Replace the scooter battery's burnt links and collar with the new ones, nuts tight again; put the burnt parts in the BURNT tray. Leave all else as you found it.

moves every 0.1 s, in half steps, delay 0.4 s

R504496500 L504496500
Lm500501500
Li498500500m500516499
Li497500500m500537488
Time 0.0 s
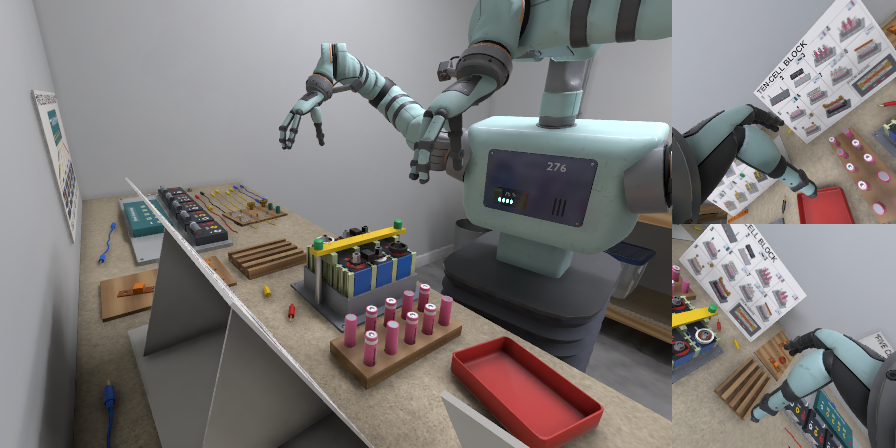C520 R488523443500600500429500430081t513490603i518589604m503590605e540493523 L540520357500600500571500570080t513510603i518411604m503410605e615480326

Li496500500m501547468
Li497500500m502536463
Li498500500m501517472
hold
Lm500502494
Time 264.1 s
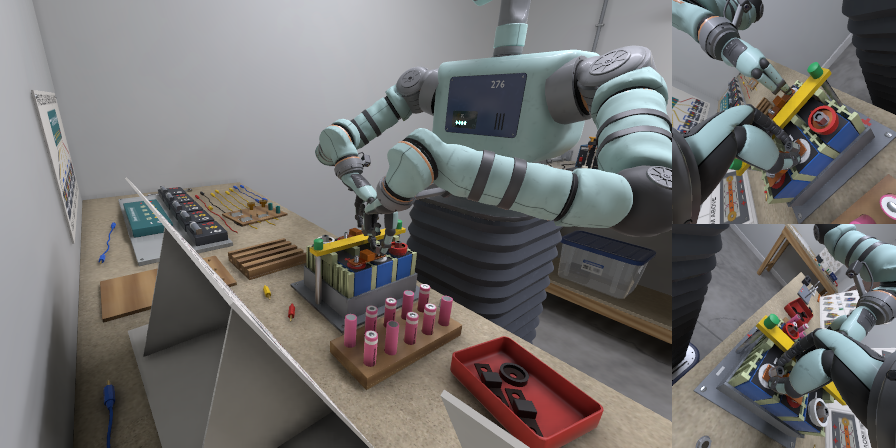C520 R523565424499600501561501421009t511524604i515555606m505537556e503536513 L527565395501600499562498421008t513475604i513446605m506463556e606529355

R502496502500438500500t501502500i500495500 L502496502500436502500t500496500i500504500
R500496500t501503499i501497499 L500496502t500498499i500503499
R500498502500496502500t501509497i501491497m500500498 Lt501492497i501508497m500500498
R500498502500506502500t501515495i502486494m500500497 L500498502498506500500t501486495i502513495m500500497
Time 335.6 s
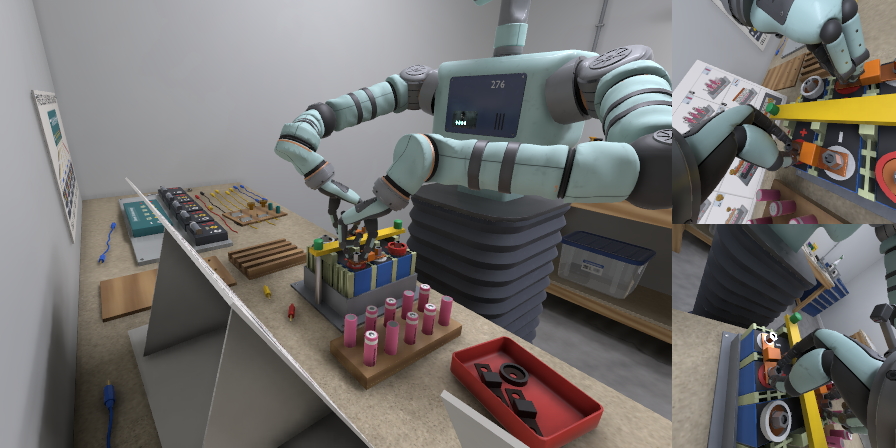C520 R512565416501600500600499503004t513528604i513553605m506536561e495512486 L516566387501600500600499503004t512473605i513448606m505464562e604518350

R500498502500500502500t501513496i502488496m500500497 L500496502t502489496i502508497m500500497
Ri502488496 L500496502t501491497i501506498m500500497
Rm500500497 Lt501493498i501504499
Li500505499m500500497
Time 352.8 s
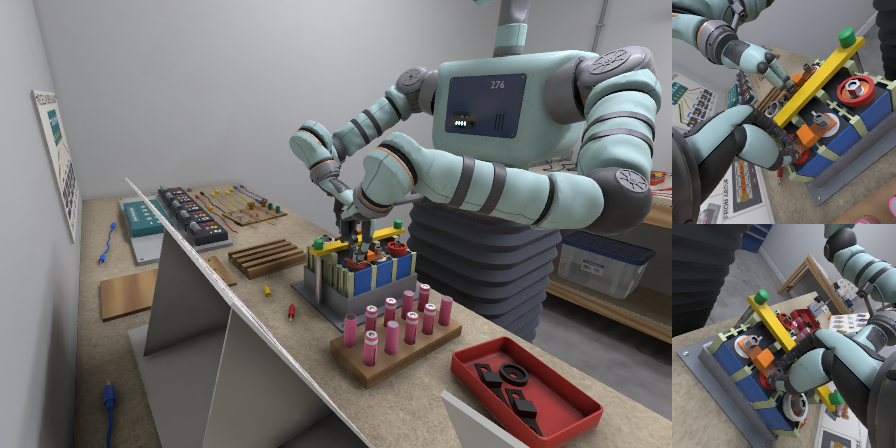C520 R512566417500600500570500429003t513528604i513550605m506537558e503535501 L516566388500600500556500417001t513470604i516451605m505463556e599530360

R502498502500526500500i502485494 L502496500500524500500
R502496502500526502500m500501498 L502496502500514500500
R502496502500524500500e510512506
R502498500500516500500t505516494i503484493
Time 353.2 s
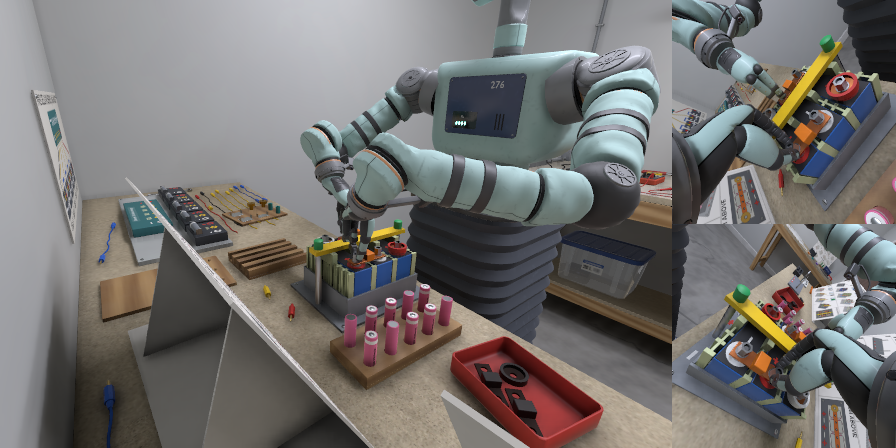C520 R512566417500600500546500411001t512529604i514549605m506537555e503538506 L516566388500600500539500408001t514470604i514451605m505463554e596529361

Rt506518493i503482492 Lt500476488
Rt507521491i504480491
R502496502t507523490i502479490
Rt507524489i499477488 L504496502500502500500
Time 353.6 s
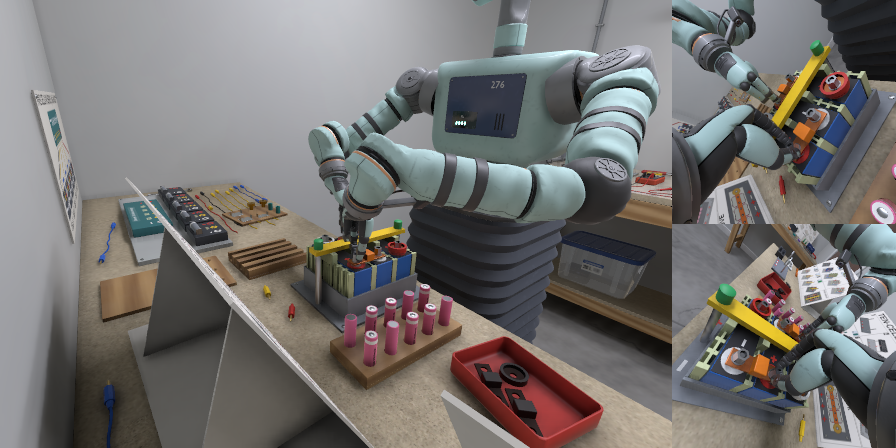C520 R512566417500600500529500404002t510529604i513549605m506538553e505539509 L516566388500600500531500405001t516470604i513451605m505462553e593527362

R502496502500510500500i503477488 L502496502500512500500
R500496502500522500500t509525489 L502496500500522500500
R500498502500528500500 L502496502500528500500
R500498502500528502500 L502496502500528500500
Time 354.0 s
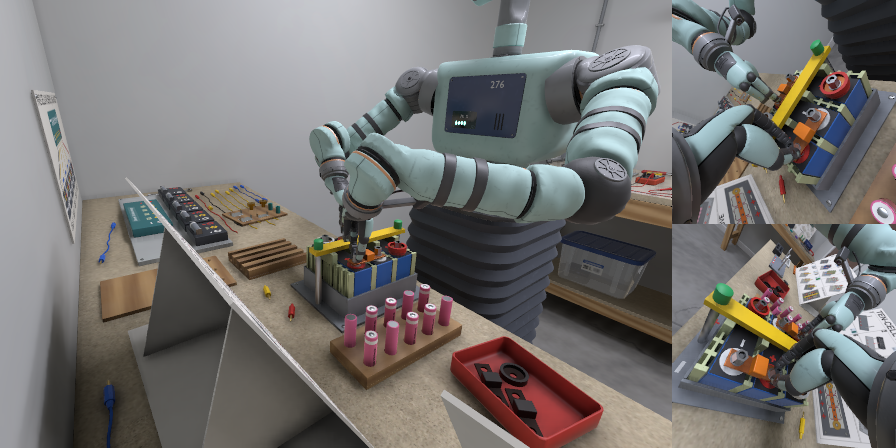C520 R512566417500600500528500404001t510529604i514548605m506538553e505540509 L516566388500600500531500405001t515470604i513451605m505462553e593527362

R500496502500528502500 L502496502500528500500t498476489
R500496502500526500500 L504496502498526500500
R500496502500516500500 L504496502498516500500
hold
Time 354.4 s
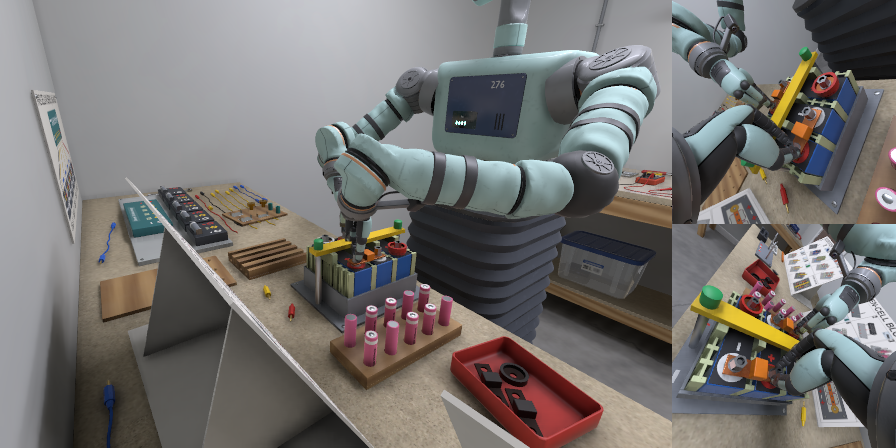C520 R512566417500600500512500401001t510530604i514548605m506538553e506541510 L516566388500600500514500401001t517470604i513451605m505462553e589526363

hold
R502496502t510525488i504478489
Lt496476489i505526487
hold
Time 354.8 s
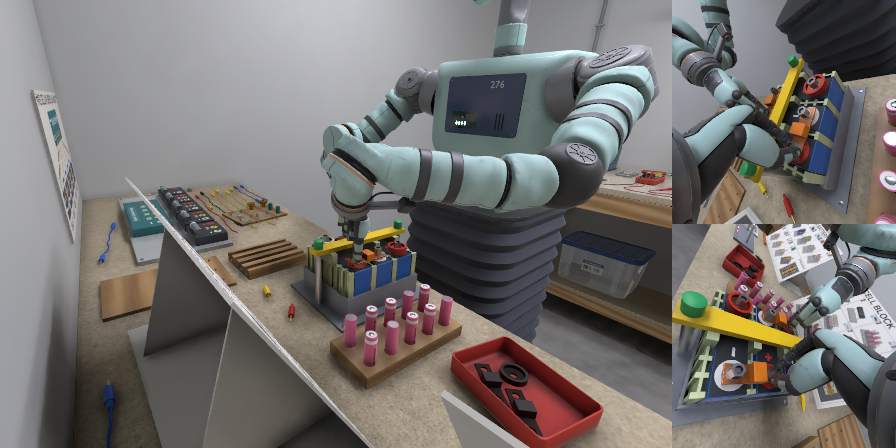C520 R512565417500600500497500400001t510530604i514548605m506538553e507542510 L516566388500600500500500400001t517470604i513451605m505462553e585523365

hold
hold
hold
hold
Lt495477489i505526486
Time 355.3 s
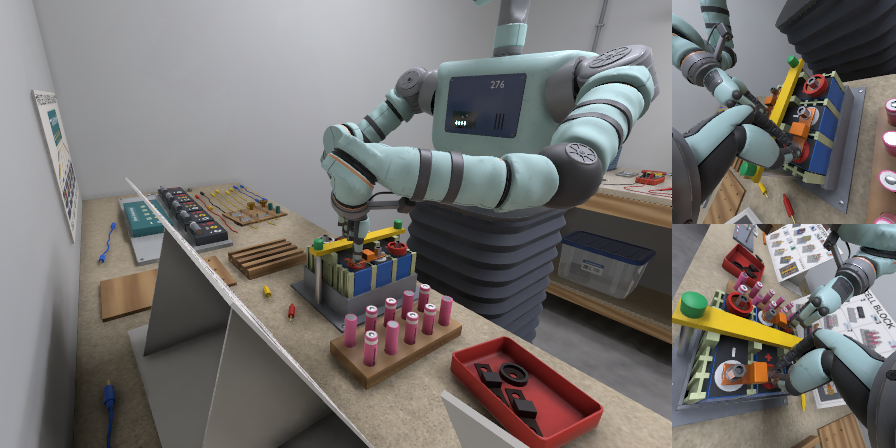C520 R512565417500600500497500400001t510530604i514549605m506538553e507542510 L516566388500600500500500400001t517470604i513451605m505462553e585523365

Rt511524489i504479490 Lt497478490i505525487
Rt506512496i502489496 Lt497489496i502513495
R500498502500502500500t499500500i501500500 L502496500500502500500t501500500i500500501
Rt500499500i500501500 Lt500501500i500499500
R502498502500500500500t500498500i499501500 L504498502500500500500t500502500i500499500
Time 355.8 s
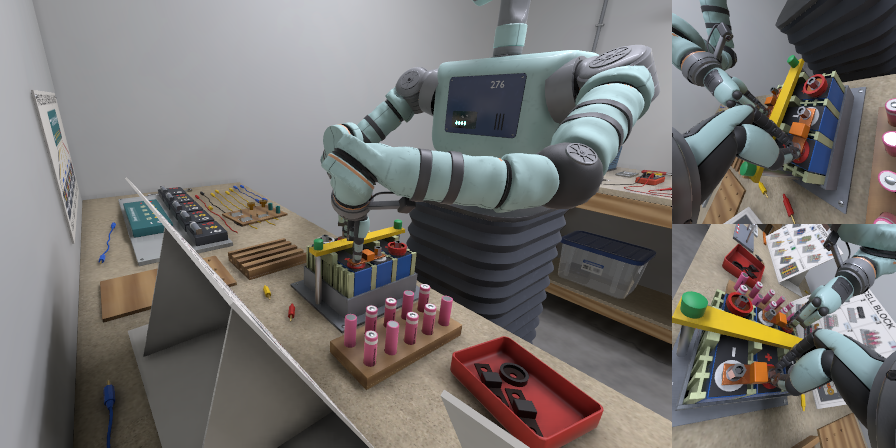C520 R512565417500600500497500400001t511530604i514549605m506538553e507542510 L516566388500600500500500400001t516470604i513451605m505462553e585523365

R502496502t500498500i499501500 L502496502t500502500i500499499
Rt500497500i499502500 Lt500503500i500497500
R502492502t500497500i500503499 L502492502t500503500i500497500
R502486502t501500500i500501499 L502486502t499500500i500499500m500500501
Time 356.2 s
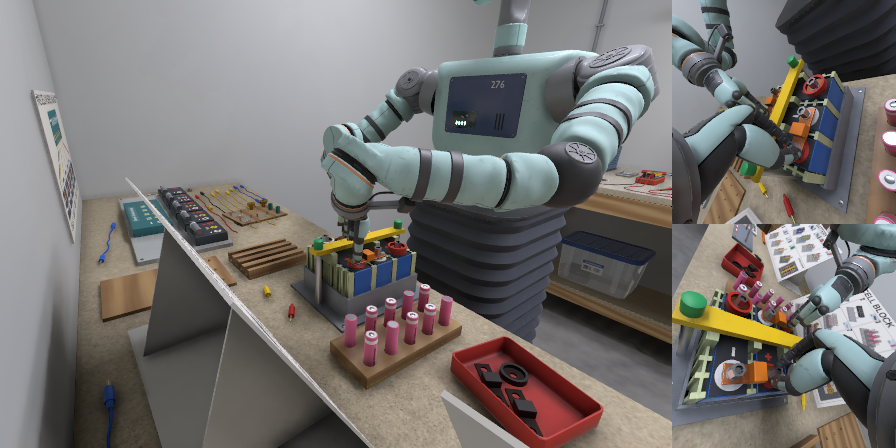C520 R512566417500600500496500400004t510528604i514551605m506538553e508542510 L516566388500600500499500400004t517472604i513448606m505462553e585523365

R502482500t501498500i500502500m500500502 L502482500t498502500i500498499m500500502
R502480500t502498500m500500505 L504482500t497501500i500500499m500501506
R502482500t501495500i499504500 L504482502t498505500i500496500m500501504
R502484500t501496500m500500504 L502484502t498505500m500501506
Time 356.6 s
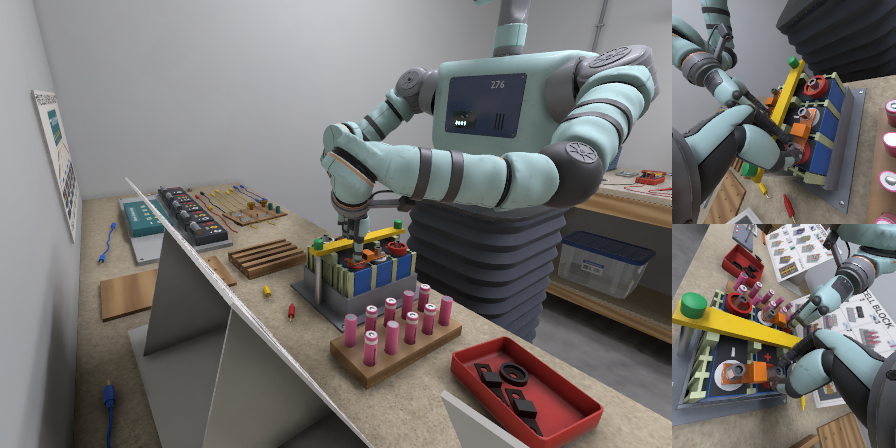C520 R512565417500600500497500400008t510525604i513553605m506538553e507542510 L516565388500600500500500400008t516475604i513446606m505462553e585523365

R502488502m500498504 L502488502
R502492502m499498504 L502492502m500500504
hold
L502496500
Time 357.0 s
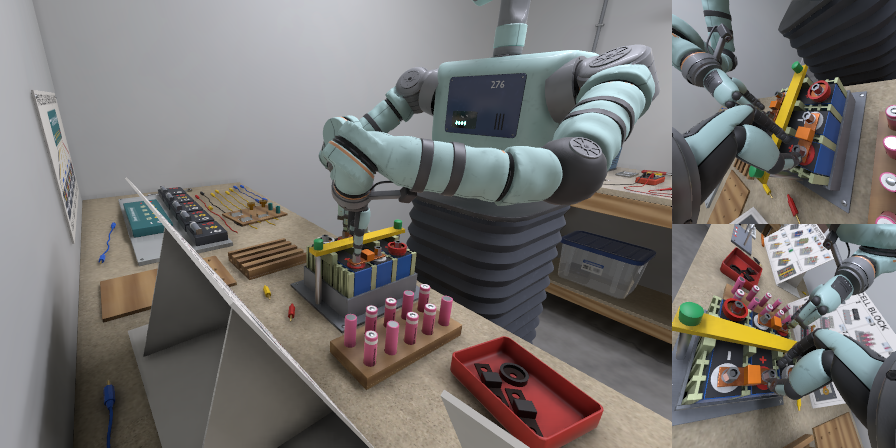C520 R512561417500600500497500400012t512522604i513556605m506538557e506540509 L516561388500600500499500400011t514477604i513443605m505463557e585521364

Rm500501501 Lm500500501
Rm500501501
hold
R506488504500492502500 L506488504500492500500
R514474509500478502500 L514474509500482500500
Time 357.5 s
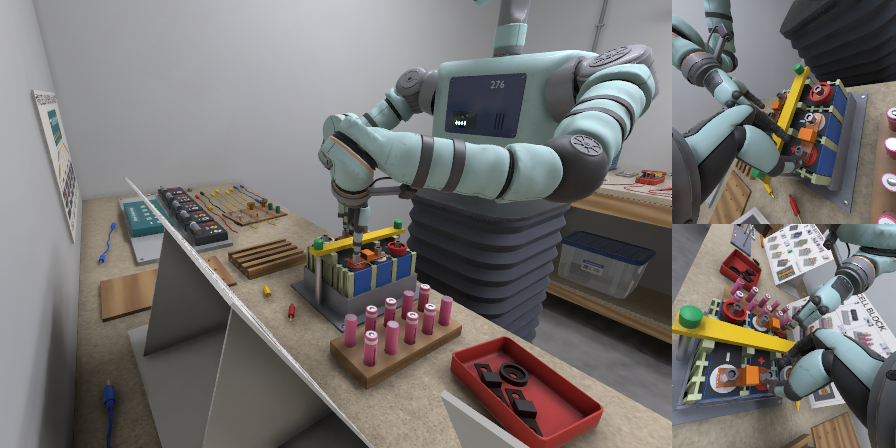C520 R512560417500600500496500400014t512521604i513558605m505536561e505540509 L516560388500600500500500400015t513480604i513442605m505463562e585521364

R523474515500464500500 L525474515500468500500
R531484519500452500500 L533486519500454500500
R535494521500446500500e496494504 L537494521500448500500
R533498523500444500500e498498500 L537498523502446500500
R527508521500452498500 L529508521502454500500
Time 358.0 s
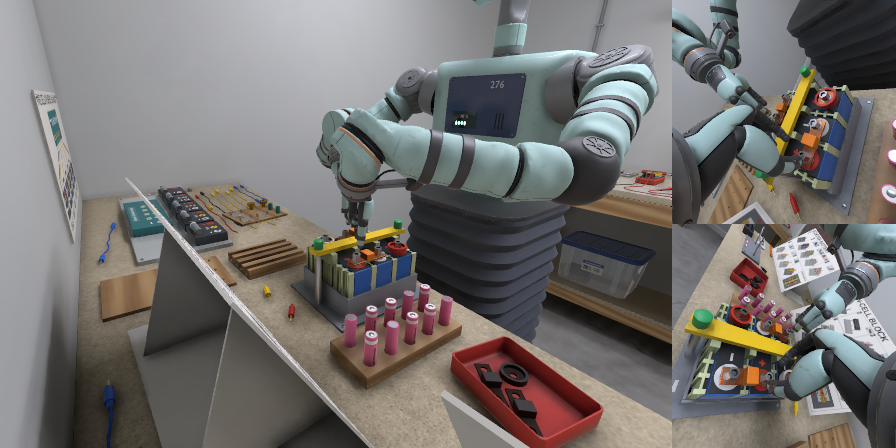C520 R514557418499600500508500400014t512521604i513558605m505537562e504538509 L518557389500600500510500400015t513480604i513442605m505464562e588521362

R521520515502466498500 L521518515500468500500
R512520510502480500500 L512516508500482500500
R506510504500492500500 L506508504502492500500
L504502502
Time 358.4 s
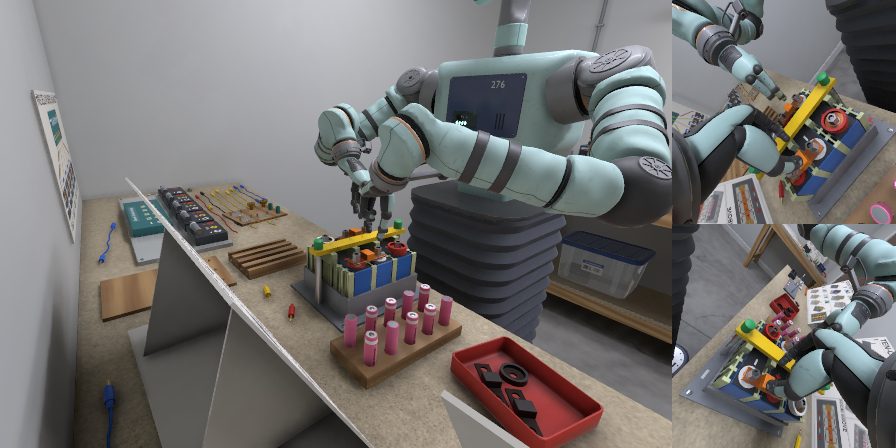C520 R520557423499600499547500412014t512521604i513558605m505537562e502536511 L525557393500600500547500412015t513480604i513442605m505464562e601526355

R502498502500500500500
hold
hold
R500504502500496500500 L500506504498504500500
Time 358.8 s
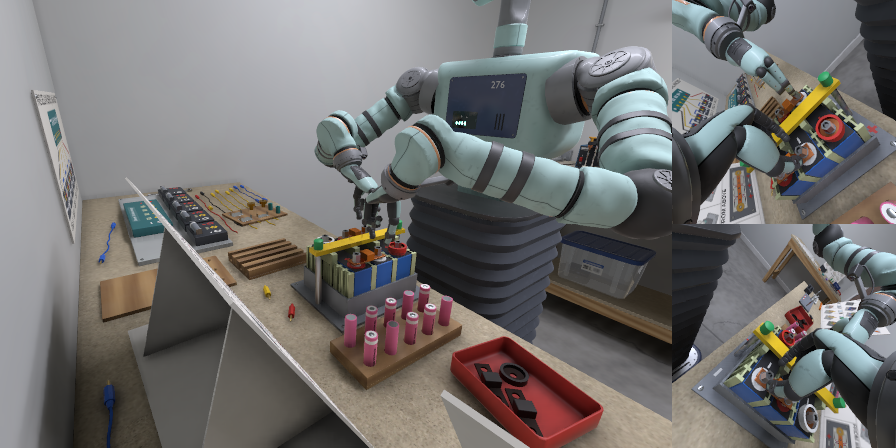C520 R523560424500600500558500419014t512521604i513558605m505537562e503537511 L527560395500600500558500419015t513480604i513442605m505464562e607530355

R500510502500492500500t501502500i500499500 L498514504498506500500t500498500i500503500
R502512500500492500500 L498514502500506500500i500503499
R502514500500492500500t501507499i501494499m500500499 L500514502500508500500t500493499i501508498m500500498
R502512502500492500500t500499500i500500501m500500501 L502512502500508500500t499500500i500501500m499500500
R502508502500494500500t501504499i501495499m500500499 L504508502500506500500t500495499i500505499m500500499
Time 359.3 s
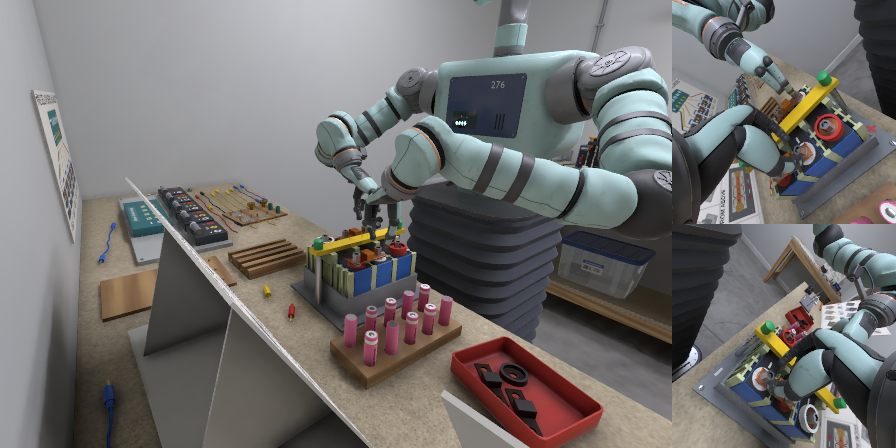C520 R523561424500600500559500419014t512521604i513558605m505537562e503537511 L527561395500600500557500418015t513480604i513442605m505464562e607530355

R502504500500496500500t500498501i500501501m500500501 L502504500500504500500t500501501i499497501m500500501
R502502500500496500500t500503500i500496499 L502500500500504500500t500496499i500503499
Rt501509498i501491498m500500498 L502498502t500502501i500497501
Rt500499500i500501500m500500501
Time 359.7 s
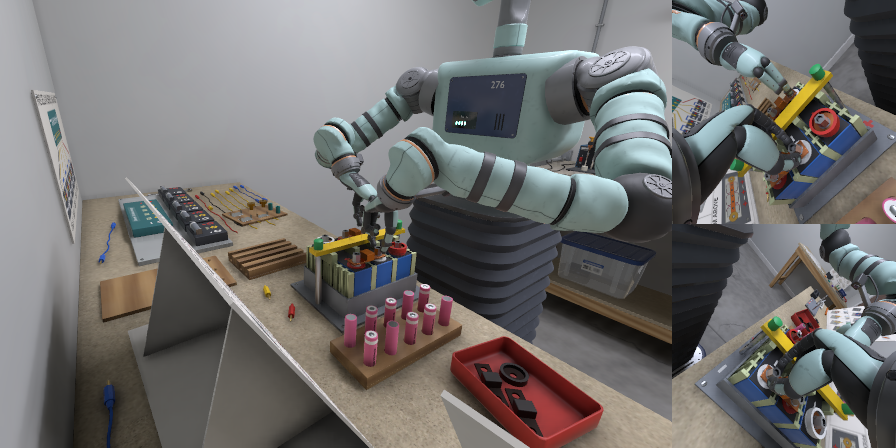C520 R522565424500600500564500423009t513524604i513555605m505536562e504539511 L527565395500600500552500415008t513476604i514447604m505464561e606532357

Rt499499501i499501501m500500501 Lt500500501i500500501
R502496502t500501500i500499500m500500501 Lt500495500i500504500
Rt501509497i501491497m500500498 Li500505500
Rt501516495i502485495m500500497 Lt500495500i500505500
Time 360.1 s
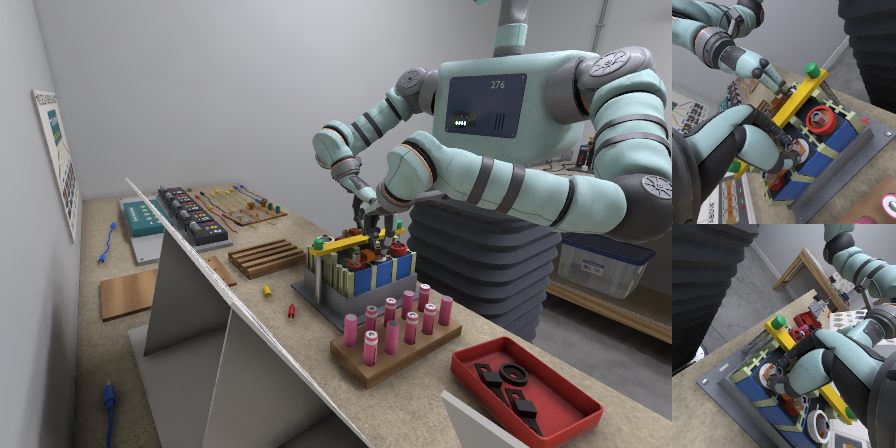C520 R523566424500600500566500425008t513525604i513554605m505536562e504539510 L527566395500600500550500413007t513475604i513447604m505464562e606532357

Rt500499501i500501501m500500501 Lt500498499i500502499
Rt500503499i501496499m500500501 Lt500493497i501508497m500500499
Rt501510497i502490496m500500498 Lt501487495i502513495m500500497
Rt501514496i502487495 Lt501485494i502515494
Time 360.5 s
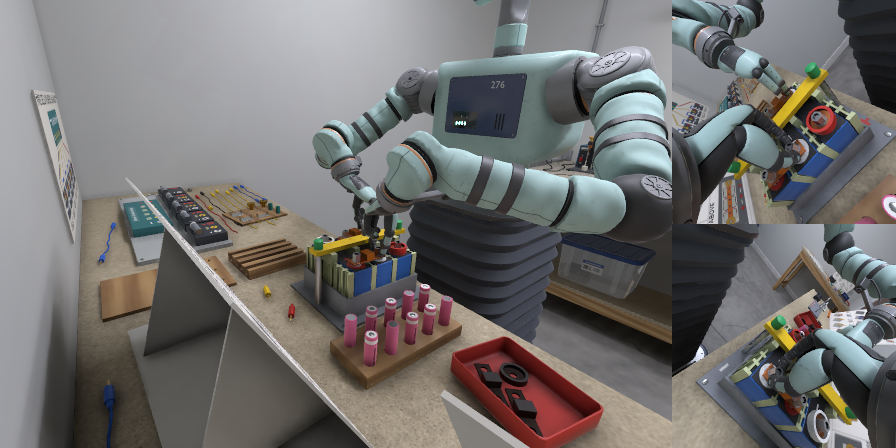C520 R523566424500600500566500425003t513528603i513551604m505536562e504539510 L527566395500600500550500413004t513473604i513448605m505464562e606532357

Rt501513496i502487495 Lt502486495m500500497
Rm500500497 L502496500500498500500m500500497
R502498502500498500500t501513495
Rm500500497 Lm500500497
hold
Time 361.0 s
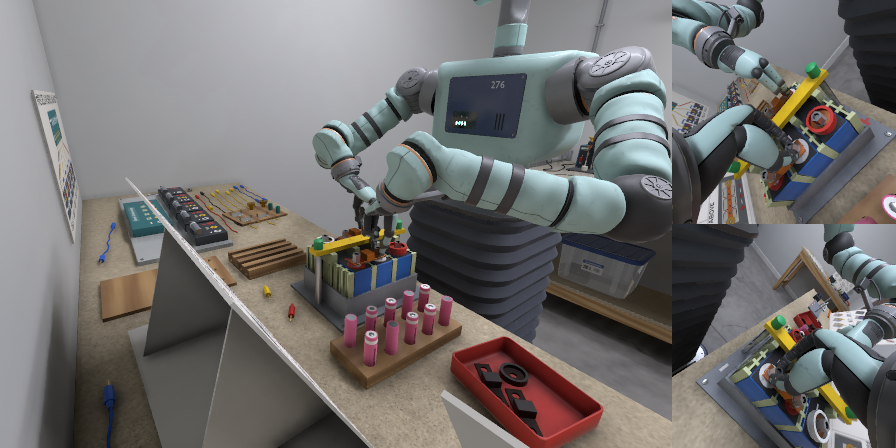C520 R523566424500600500566500425001t513529604i514550604m505536559e504539510 L527566395500600500550500413001t513470603i513450605m505463560e606532357

hold
R502496502500526502500t501519492i503480491m500500498 L502496502500506500500t503479492i504520491m500500498
R502498502500548502500t502522491i504478490e517518523 L502496502500514500500t503477490i505523489m500500498
R502498502498544500500t502522490i503477489m500501498 L502496502500520500500t503476490
R502496502498534500500 L502496502500524500500t503476489i505524488m500499498
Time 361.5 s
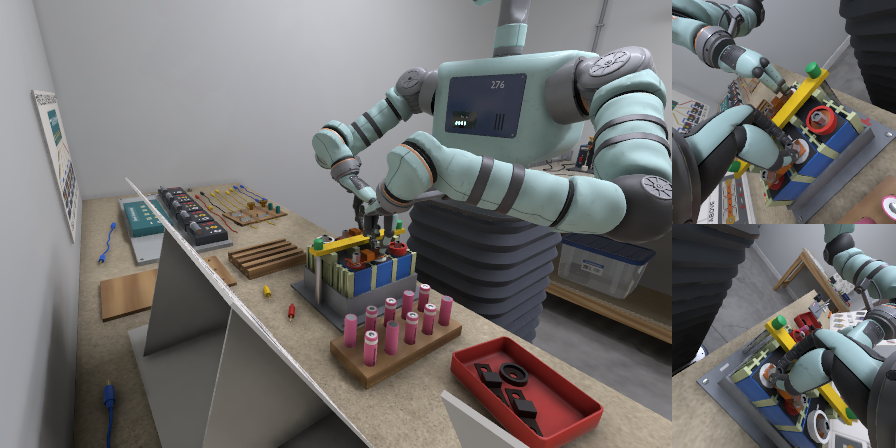C520 R522566424500600500567500426001t513530603i514550604m505537556e504539510 L527566395500600500551500414001t513470604i513450605m506463556e606532357

R500498502500528500500t505523490m500501499 L500498500500526500500
R500498502500526500500 L500498502500528500500
R502496502500526502500 L502496502498528500500
R500498500500524500500 L502496502500524500500
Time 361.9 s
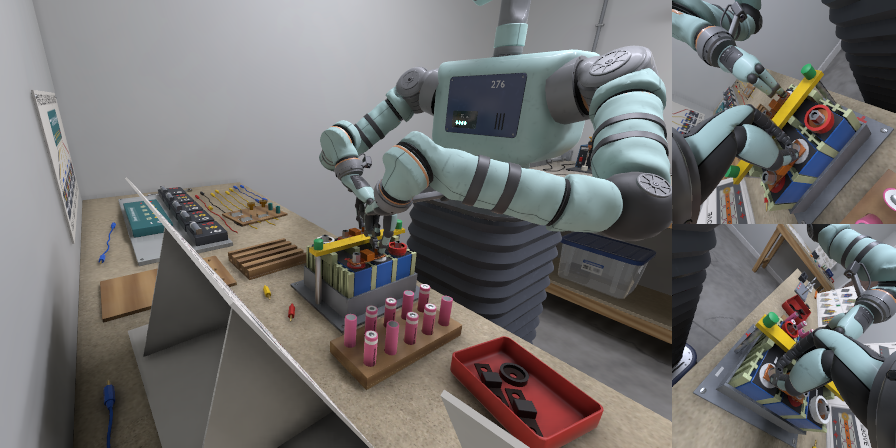C520 R523566424500600500546500411001t511530603i514549604m505537554e507541514 L527566395500600500542500409000t513470604i513450605m506463554e604531357

R500498502500516500500t508522490 L502496502500516500500
hold
Lt499477489
hold
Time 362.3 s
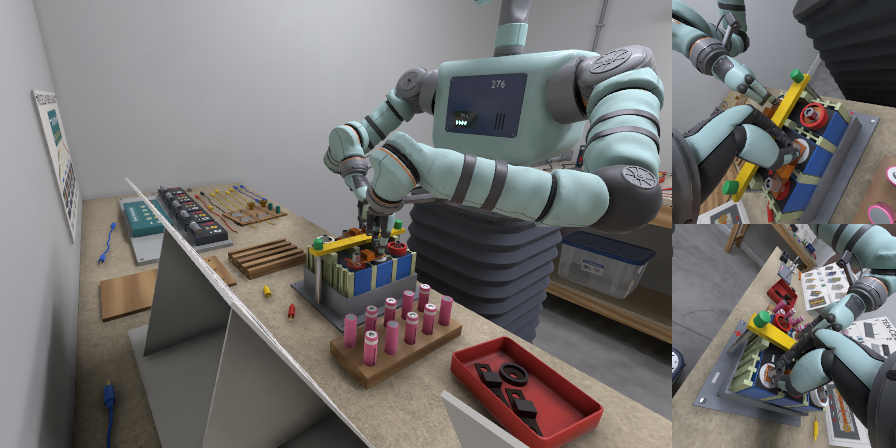C520 R523566424500600500528500404000t510530603i515549604m505538553e508543516 L527566395500600500525500403001t515470604i513450605m506462553e600529358

Rt507518493i501484493
R500498502500500500500t502506498i500494498 L504498502500510500500
Rt500499500i501500500 L502498502500522500500
Rt500499500i501501500 L502496502500528500500t498477489
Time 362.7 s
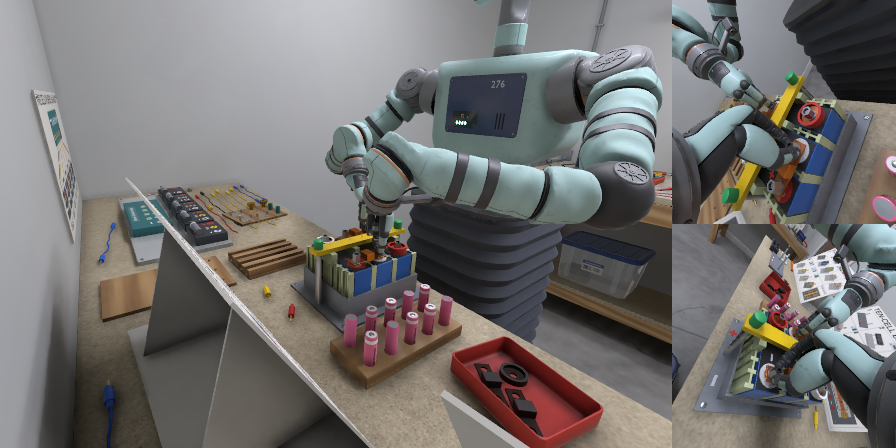C520 R523566424500600500518500402000t510530603i515549604m505538553e509544516 L527566395500600500516500401001t516469604i513450605m506462553e598528359

Rt500498500i501501500 L502496502500528500500
R502496502t500498500i500502500 L504496502500526500500
R504494502 L504496502500524500500
R504490502 L504498502500516500500t497477489
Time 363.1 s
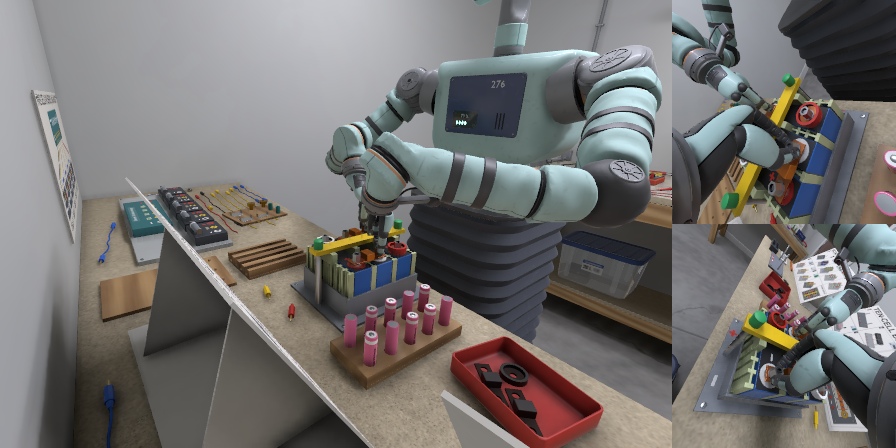C520 R523566424500600500518500402002t510529603i515550605m505538553e509544516 L527566395500600500508500400001t516469604i513450605m506462553e596528360

R504484500t500499500
R502482500
R502480500t501495500i500503500m500499502 Lt496477489
R504482502t502495501i499504500m500499505
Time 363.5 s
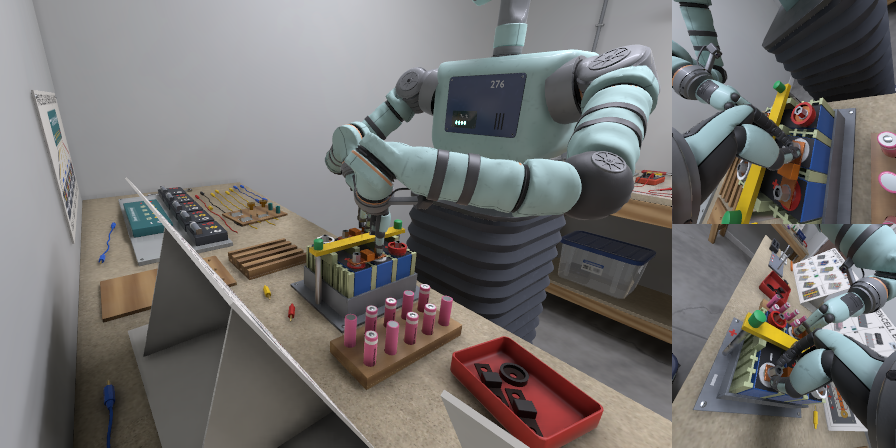C520 R522565425500600500518500402006t510527603i515553605m505538553e509544516 L527566395500600500488500401001t517469604i513450605m506462553e592525361

R504486502t502495501i498504500
R502490500t502497501m500500505
R502492500m500500505 Lt495477489i505525487
Ri499501500e502504496
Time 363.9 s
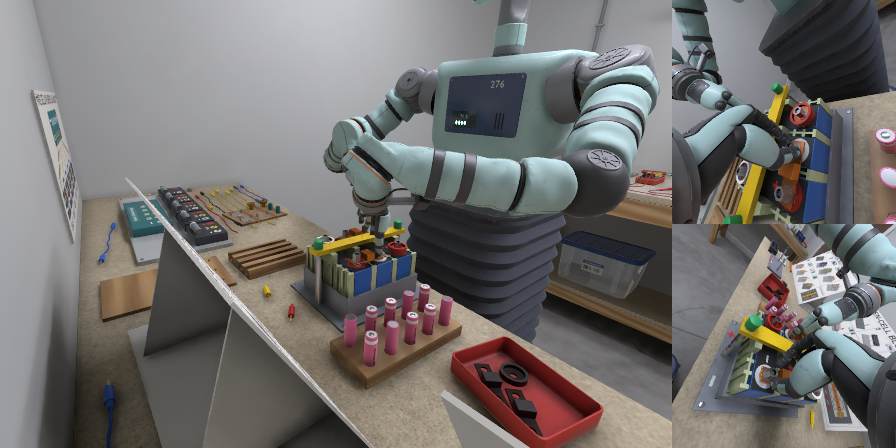C520 R522562424500600500518500402007t510526603i515553605m505537553e507542515 L527566395500600500485500401001t517469604i513450605m506462553e591525361

Rm500500502
Rm500500501
Rm500500501
R502498502500496500500 Lt496482493i504519492
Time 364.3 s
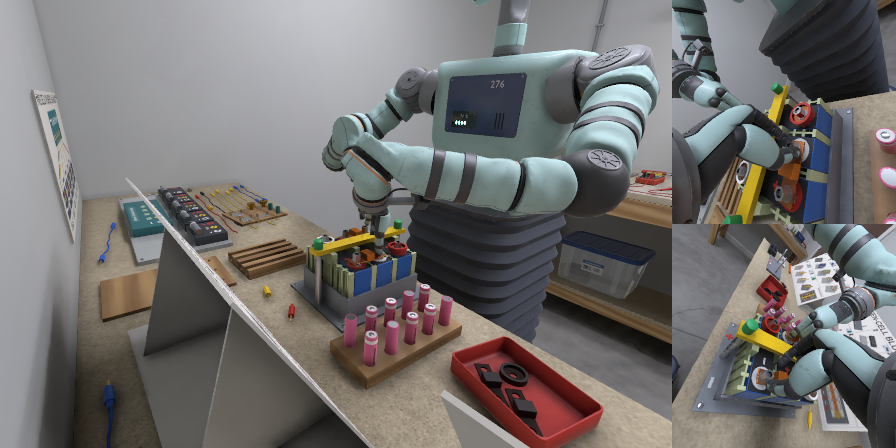C520 R522560424500600500518500402014t512521605i513557605m505537559e506541515 L527566395500600500485500401001t517469604i513450605m506462553e591525361

R504504502500486500500 L502496500498502500500t498494498i501507498
R504510502500476500500t500503500i500499500 Lt500501500i500499500
R502514500500470500500t500504499 Lt500501500i500499500
R502514500500470500500t501509498i501493499m500500499 L504498502500498500500t500502500i500499500
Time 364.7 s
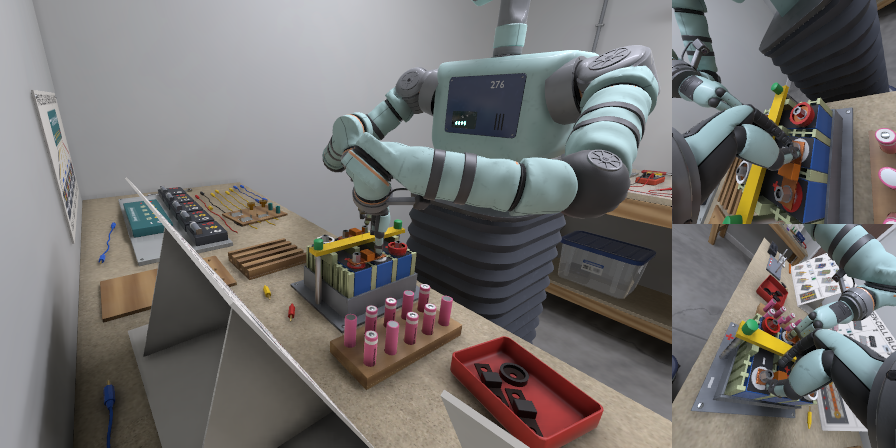C520 R522560424500600500518500402014t512520605i513558605m505536562e507541515 L527566395500600500485500401001t516470604i513450605m506462553e591525361

R502512500500472500500t501500500i500500501m499500500 L502496502t499502500i500498500
R502508500500474500500t500504499i500496499m500500499 L502494500t499502500
R502504500500480500500t499497501i499501501m500500501 L502490500
R502502502500486500500t500500501i500498500 L502486500t499503500i500499500m500500502
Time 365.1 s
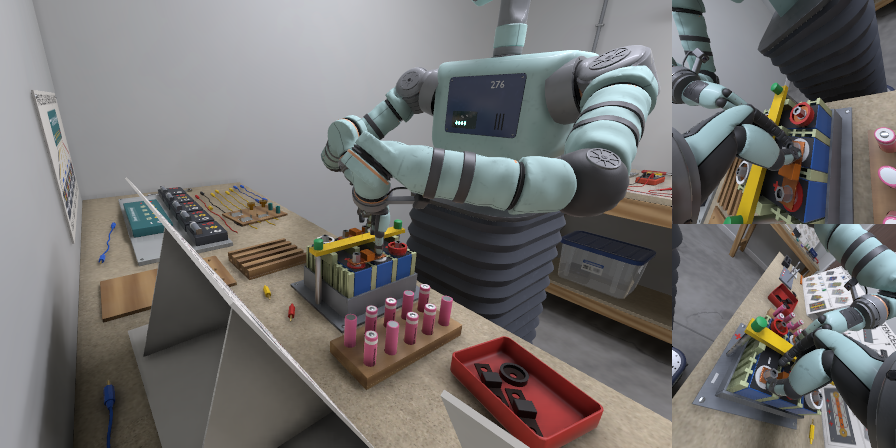C520 R523563425500600500534500406012t512522604i513558605m505536562e506541514 L527566395500600500484500401003t517471604i513448605m506462553e591525361

R502498502500492500500t500502501i500497501 L502482502t498503500i500499500m500503504
Rt500504500i500495500 L504480502t498504500i500497500m500500505
R502498500500498502500t500505500i500494500 L504482500t498504500i500496500m500502505
Rt500503499i500496499 L502486500t498503500m500499506
